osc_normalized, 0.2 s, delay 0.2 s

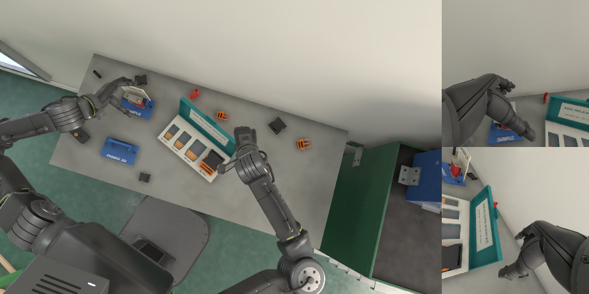R 544 -69 1013, 4 -3 -100, 77 64 1, 44, tips 13 1 105, 13 78 107, 5 37 61, -8 34 55, -18 33 50. L 461 271 1062, 29 -51 -81, -86 -51 0, 81, tips 13 10 103, 18 -89 104, 3 -90 105, -11 -90 102, -24 -88 86. Base. Camera 370 -91 1911, 14 7 -99, 56 -83 2

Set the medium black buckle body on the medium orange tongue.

[0.196, -0.102, -0.019, -0.086, -0.105, 0.193, 0.18, 0.000, 0.072, 0.003, 0.000, -0.064, 0.009, 0.000, 0.000, -0.019, 0.000, 0.003, -0.015, 0.005, 0.001, -0.013, 0.000, 0.000, 0.000, 0.000, 0.000, 0.000, -1.00, 0.000, 0.000, 0.000, 0.000, 0.000, 0.000, 0.000, 0.000, 0.000, 0.000, 0.000, 0.000, 0.000, 0.000, 0.000, 0.000, 0.000, 0.000]
